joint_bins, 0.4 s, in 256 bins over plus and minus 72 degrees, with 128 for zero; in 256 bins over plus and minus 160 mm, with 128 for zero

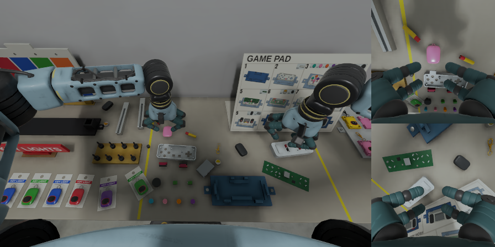R joints 110 83 -114 130 89 -84 -10, 361 -303 882, 0 0 -100, 55 84 0, 28, tips 19 -22 109, 19 22 109, -19 22 109, -19 -22 109. L joints 87 31 -97 104 85 -83 163, 431 70 841, 0 1 -100, -1 -100 -1, 38, tips 19 27 111, 19 -27 111, -19 -27 112, -19 28 112. Torso joints 634. Base. Head 0 56. Camera 124 -1 1322, 56 0 -83, 0 -100 0

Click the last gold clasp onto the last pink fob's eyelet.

128 128 128 128 128 128 128 63 128 128 128 128 128 128 128 128 128 128 128 128 123 127 125 125 122 133 127 88 128 128 128 128 128 128 128 128 128 128 128 128 128 128 128 128 128 128
